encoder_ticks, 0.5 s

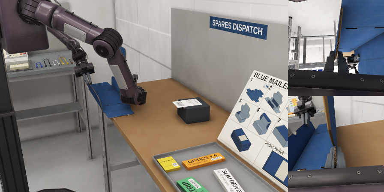R joints 60 43 -129 67 43 45 -102, 482 -127 903, 19 96 -23, 98 -20 -6, 3. L joints 65 61 -109 98 -24 32 21, 381 124 919, -9 -82 -57, 97 -20 14, 8. Torso joints 858. Base. Camera -239 -1513 1447, 48 81 -34, 85 -52 -3
2730,2537,578,2806,2538,2564,891,3,2783,2740,813,3164,1770,2409,2283,8,858,0,0,2048

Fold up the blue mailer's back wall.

2733,2537,574,2808,2537,2562,887,0,2825,2758,808,3224,1710,2281,2303,16,858,0,0,2048
